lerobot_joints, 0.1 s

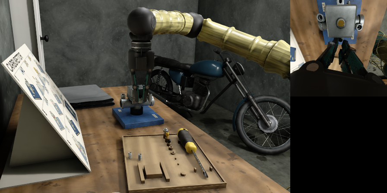R joints 113 45 79 108 107 90 154, 695 -160 928, 0 0 -100, -100 5 0, 13. Torso joints 447. Camera 746 655 1164, -8 -96 -28, -100 8 1
{"j1.pos": 113.5, "j2.pos": 45.1, "j3.pos": 78.8, "j4.pos": 107.9, "j5.pos": 107.3, "j6.pos": 90.3, "j7.pos": 154.0, "grip.pos": 11, "t1.pos": 447.5}

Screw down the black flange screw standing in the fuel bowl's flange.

{"j1.pos": 112.7, "j2.pos": 45.8, "j3.pos": 80.1, "j4.pos": 109.1, "j5.pos": 106.6, "j6.pos": 90.9, "j7.pos": 137.3, "grip.pos": 11, "t1.pos": 447.7}
